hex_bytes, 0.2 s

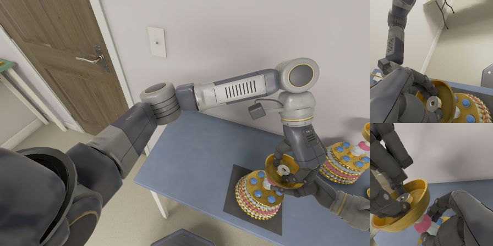R 262 480 182, -91 41 10, 11 0 99, 22, tips 16 28 123, 24 63 125, 7 67 124, -10 43 56, -22 42 51. L 253 399 180, 0 100 -1, -39 1 92, 24, tips 16 -27 124, 24 -65 125, 6 -67 125, -10 -41 57, -21 -40 52. Base. Camera 628, 0 76 65, 100 0 0

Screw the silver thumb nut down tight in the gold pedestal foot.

800800800800800800EED8008008008008008008008008008008008008008008008058038007FD800822B9B80786180E7FD7C68088007C6808800800800800800800800800800
